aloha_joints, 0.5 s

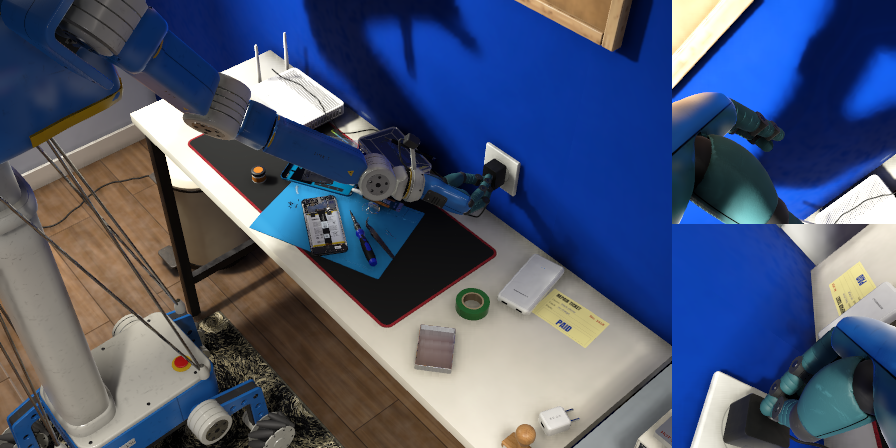R joints 33 -8 77 52 -56 11 119, 640 -477 883, 99 -5 -13, -10 -93 -34, 0, tips 13 47 122, 21 44 123, 4 48 124. L joints 62 36 -54 113 39 -98 74, 546 22 1171, 1 0 -100, -100 0 -1, 96, tips 15 12 123, 21 -106 124, 4 -106 125. Torso joints 787. Base. Camera -334 -1222 1981, 44 55 -71, 76 -65 -3
[1.088, 0.636, -0.937, 1.973, 0.681, -1.702, 1.288, 1.00, 0.015, 0.012, 0.123, 0.021, -0.106, 0.124, 0.004, -0.106, 0.125, 0.581, -0.141, 1.343, 0.909, -0.981, 0.196, 2.081, 0.00, 0.013, 0.047, 0.122, 0.021, 0.044, 0.123, 0.004, 0.048, 0.124, 0.787, 0.000, 0.000, 0.000]

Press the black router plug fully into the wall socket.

[1.088, 0.635, -0.937, 1.968, 0.680, -1.700, 1.286, 1.00, 0.015, 0.012, 0.123, 0.021, -0.106, 0.124, 0.004, -0.106, 0.125, 0.593, -0.132, 1.362, 0.890, -0.975, 0.204, 2.058, 0.00, 0.021, 0.082, 0.098, 0.019, 0.023, 0.109, 0.005, 0.036, 0.117, 0.787, 0.000, 0.000, 0.001]
